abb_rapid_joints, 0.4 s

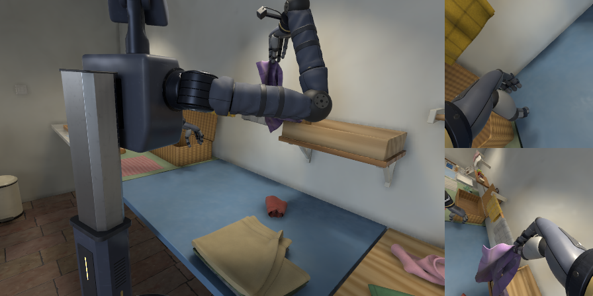R joints 77 56 -13 110 92 -97 10, 453 -276 637, 32 21 -92, 72 58 38, 0, tips 11 38 125, 17 50 125, 4 51 126, -13 47 122, -27 49 110. L joints 61 55 -80 112 38 -45 45, 552 164 200, 15 -7 -99, -88 43 -17, 49, tips 15 -15 124, 21 -79 125, 4 -79 125, -12 -80 121, -28 -82 109. Torso joints 817. Base. Camera -486 -649 556, 82 50 -27, 53 -84 5
T_ROB_R: MoveAbsJ [77.4,56.3,-12.5,109.9,92.4,-97.5,10.4], vmax, fine, tool0;
T_ROB_R: g_MoveTo 0.0;
T_ROB_R: Set_thumb [11.5,37.7,124.9];
T_ROB_R: Set_index [17.1,50.4,125.3];
T_ROB_R: Set_middle [4.5,50.7,125.5];
T_ROB_R: Set_ring [-12.7,46.6,121.8];
T_ROB_R: Set_little [-27.2,49.1,109.5];
T_ROB_L: MoveAbsJ [60.7,54.7,-79.9,111.6,37.7,-45.2,45.3], vmax, fine, tool0;
T_ROB_L: g_MoveTo 49.5;
T_ROB_L: Set_thumb [15.0,-14.8,124.3];
T_ROB_L: Set_index [21.2,-79.2,125.5];
T_ROB_L: Set_middle [3.9,-79.3,125.4];
T_ROB_L: Set_ring [-12.3,-80.0,121.5];
T_ROB_L: Set_little [-27.8,-81.7,109.3];
Set_torso [816.7];
Set_base [0.0,0.0,0.0];

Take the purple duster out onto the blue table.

T_ROB_R: MoveAbsJ [68.5,53.9,-14.0,118.5,91.3,-92.3,12.6], vmax, fine, tool0;
T_ROB_R: Set_thumb [17.5,64.6,114.2];
T_ROB_R: Set_index [19.1,35.6,119.5];
T_ROB_R: Set_middle [4.9,43.8,122.1];
T_ROB_R: Set_ring [-12.7,46.5,121.8];
T_ROB_R: Set_little [-27.0,49.9,109.5];
T_ROB_L: MoveAbsJ [60.7,54.7,-79.9,111.5,37.8,-45.1,45.3], vmax, fine, tool0;
T_ROB_L: g_MoveTo 49.8;
T_ROB_L: Set_thumb [15.1,-14.4,124.3];
T_ROB_L: Set_index [21.3,-79.3,125.5];
T_ROB_L: Set_middle [3.9,-78.7,125.4];
T_ROB_L: Set_ring [-12.3,-79.8,121.4];
T_ROB_L: Set_little [-27.9,-81.8,109.3];
Set_base [0.1,0.0,0.0];
